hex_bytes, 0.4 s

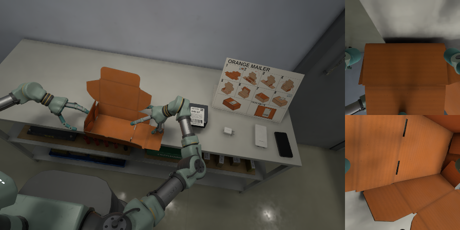R -66 884 531, -71 70 5, -62 -65 44, 142, tips 0 -81 147, 71 41 147, -71 41 147. L -380 873 532, 79 60 -14, -14 40 91, 124, tips 0 67 147, 58 -34 147, -65 -38 146. Base. Camera 1754, 8 84 54, 100 -9 0

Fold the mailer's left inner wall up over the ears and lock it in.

8E77D27966CC76354A0008008008008008008008008008007A87C991E7D48518003198007BD8017C482A80188084380E800800800
